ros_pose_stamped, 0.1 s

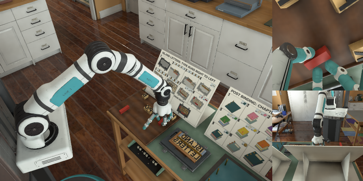R 652 80 31, 0 0 -100, 51 -86 0, 26, tips 0 -21 147, 111 -36 131, 12 17 146, -13 17 147, -113 -37 129. Base. Camera 288 -684 1057, 21 70 -68, 94 -33 -5
pose: {position: {x: 0.6524, y: 0.0797, z: 0.0315}, orientation: {x: -0.964, y: -0.265, z: 0.002, w: 0.000}}
gripper: {position: 0.0260}
thumb: {thumb_x: 0.0000, thumb_y: -0.0209, thumb_z: 0.1466}
index: {index_x: 0.1113, index_y: -0.0363, index_z: 0.1306}
middle: {middle_x: 0.0121, middle_y: 0.0170, middle_z: 0.1463}
ring: {ring_x: -0.0127, ring_y: 0.0169, ring_z: 0.1466}
little: {little_x: -0.1127, little_y: -0.0367, little_z: 0.1293}
base: {forward: 0.0000, left: 0.0000, turn_left: 0.000}

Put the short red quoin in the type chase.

pose: {position: {x: 0.6527, y: 0.0798, z: 0.0294}, orientation: {x: -0.964, y: -0.265, z: 0.001, w: 0.000}}
gripper: {position: 0.0264}
thumb: {thumb_x: 0.0000, thumb_y: -0.0210, thumb_z: 0.1463}
index: {index_x: 0.1131, index_y: -0.0368, index_z: 0.1288}
middle: {middle_x: 0.0124, middle_y: 0.0174, middle_z: 0.1464}
ring: {ring_x: -0.0128, ring_y: 0.0170, ring_z: 0.1462}
little: {little_x: -0.1126, little_y: -0.0367, little_z: 0.1294}
